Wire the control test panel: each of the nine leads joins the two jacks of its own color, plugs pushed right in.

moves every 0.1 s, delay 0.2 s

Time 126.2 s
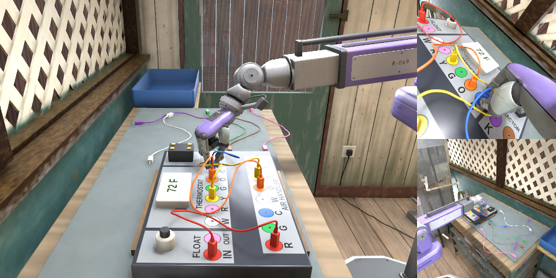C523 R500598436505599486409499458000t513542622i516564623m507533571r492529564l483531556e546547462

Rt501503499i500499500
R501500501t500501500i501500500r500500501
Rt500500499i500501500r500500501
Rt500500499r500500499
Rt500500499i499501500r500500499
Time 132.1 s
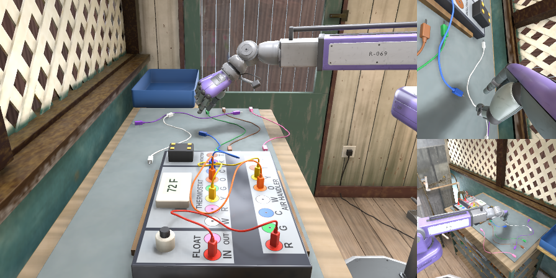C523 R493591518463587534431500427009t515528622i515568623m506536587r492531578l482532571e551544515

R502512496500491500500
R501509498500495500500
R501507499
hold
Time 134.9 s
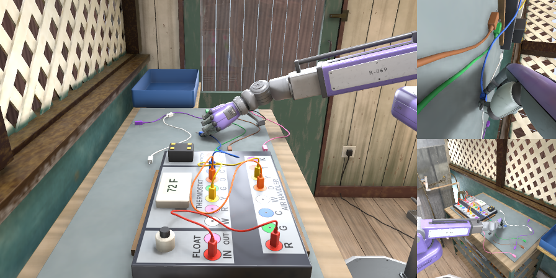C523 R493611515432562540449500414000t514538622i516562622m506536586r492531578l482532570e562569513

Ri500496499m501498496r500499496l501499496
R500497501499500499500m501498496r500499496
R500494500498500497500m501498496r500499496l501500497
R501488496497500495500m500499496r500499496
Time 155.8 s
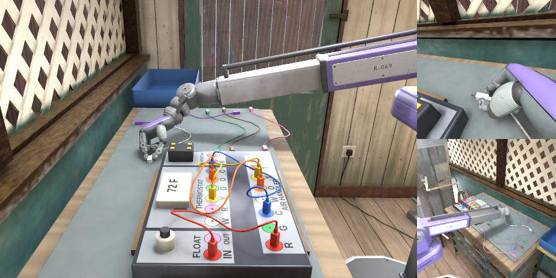C523 R455610469504573431400500495000t516539621i516563622m506535583r492530575l483531566e505570504

R501496500501500500500i501495499m500499496r500499496
R502492499503500500500
R504486497506500501500t501506498m500499497r500500498l500501500
R506479494508499501500
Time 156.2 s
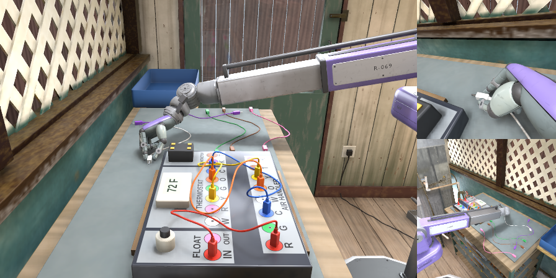C523 R455610469504573432400500495000t516539622i515564622m506534580r492529571l483530562e505570503

R511471490509499501500
R516466485510499501500
R521464480511499501500i500495499r500501498
R525464477511499500500t501507497i501493499m501500498l501500500
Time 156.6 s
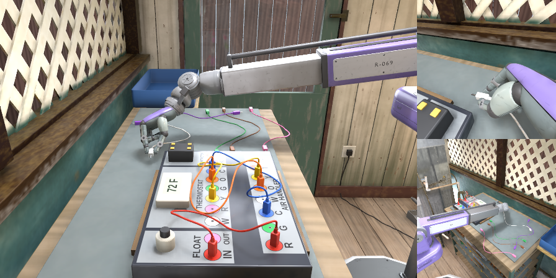C523 R458600465503581442400500494000t516539622i516564622m506533578r492529570l483531561e510556495

R527468475512499500500t501509497i501492499m501500496r500500497l501500499
R528475474513499501500t501510496i501491498m501499496r500499496l501500498
R528481473514498501500t501510496i501489498m500499496l501500497
R528484473515498501500t501512495i501489497m500499496r500500496
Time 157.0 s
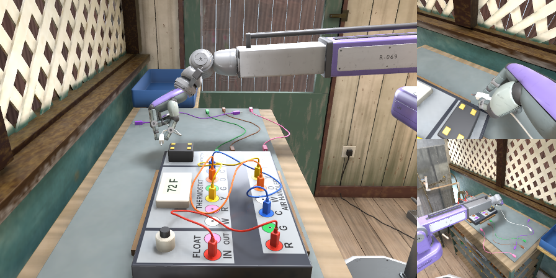C523 R467588457503589455400500493000t516540622i516564622m507533576r492530569l483531561e518543485

R528487474516499501500
R529488473517499501500m500500497r499500497l500500499
R528489473517498502500
R528490473517498502500
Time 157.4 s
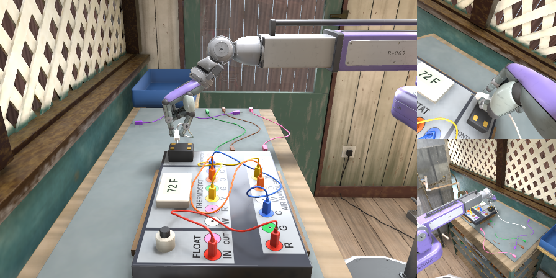C523 R480581445502598479400500491000t516540622i516564622m507532571r492529565l483531557e533532463

R528492474517498501500
R528493473517498501500
R528494474516499502500
R528495474516499502500
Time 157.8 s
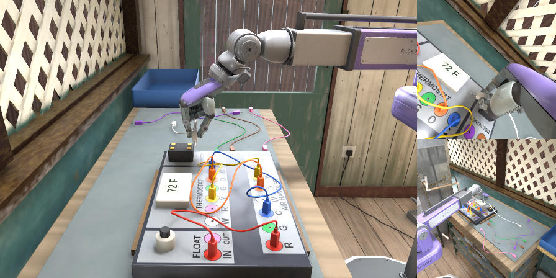C523 R491578436500600501401500489000t516541621i516564622m507533570r492528564l483531557e542529448

R529496474517498502500
R528497474517498502500
R528497474516499502500
R528498473517499502500
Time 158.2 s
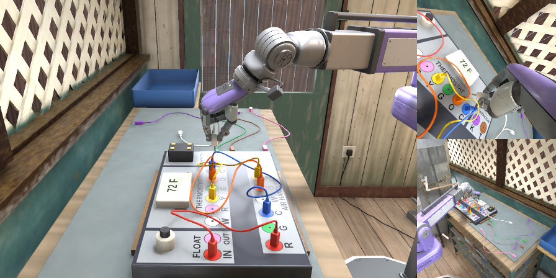C523 R503576425496597526401499487000t516541621i516564622m507533570r492528564l483531557e555528430

R528500474517499502500
R528502475516499502500
R528505476516499501500
R526510477515499501500t502511496
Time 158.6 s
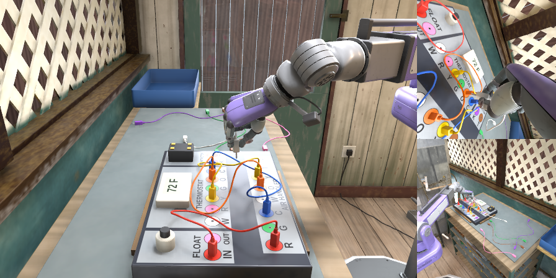C523 R516575413491585551401499485000t516541621i516564622m507533570r492528564l483531557e569532408

R520516481512499502500
R516522486509499501500
R511524491506499500500
R506525495503500500500
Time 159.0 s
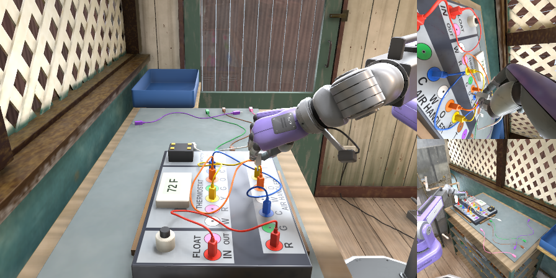C523 R525580404488573567401499483000t516540622i516564622m507533570r492528564l483531557e577541395

R502522499501500500500
R501517501t502510496i502490498
R500510501t501507497i500494499l501500501
R500505501t501505498i500496499m500500502r500501500l501500503
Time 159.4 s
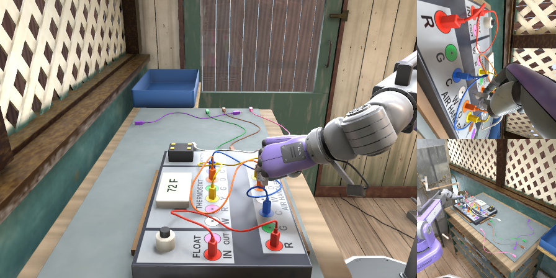C523 R528589402487570571402500483000t516540622i516564622m507533570r492528564l483531557e578549392

Rt499505498m500500504r500501502l501500504
Rm500500505r500501502l501500504
Rr500500502l501500504
hold
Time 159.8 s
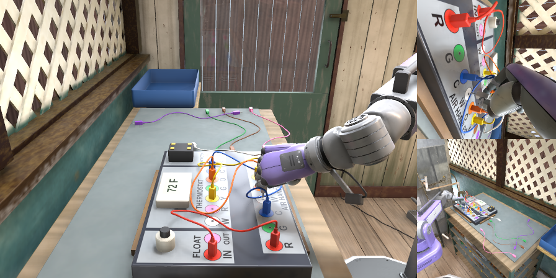C523 R528592402487570571402500482000t517541622i515565622m507533572r492529565l483531558e578551392

hold
hold
Rm500501502
R500499502
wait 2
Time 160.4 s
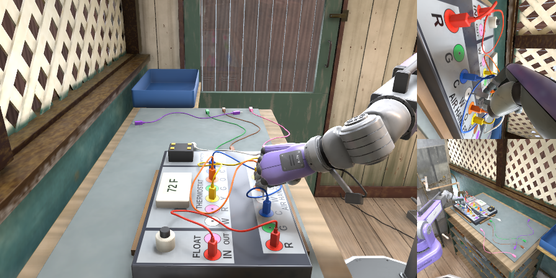C523 R528592402487570570402500482000t516541621i515565622m507533575r492529569l483531561e578551393

R501500501500499500500
R501500501500495500500
R502501502500491500500
R502501503500489500500
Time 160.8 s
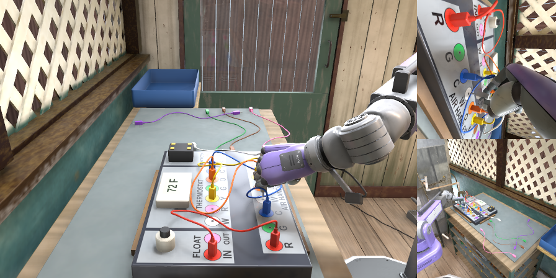C523 R528593402487570570402500481000t516541621i515565622m507534576r492529569l483531561e578551393

R502501504500489500500
R502502503500493500500
R501503502
R500502502
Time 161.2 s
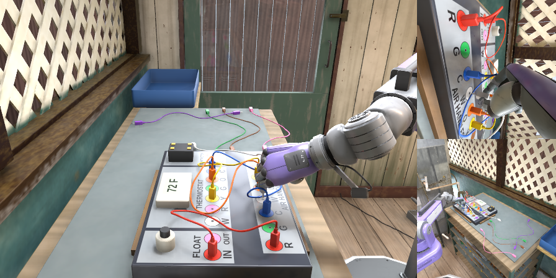C523 R528593403476570568406500467000t516541621i515565622m507534576r492529569l483531561e582552398

R499501503
R498500506
R497499509
R495499511
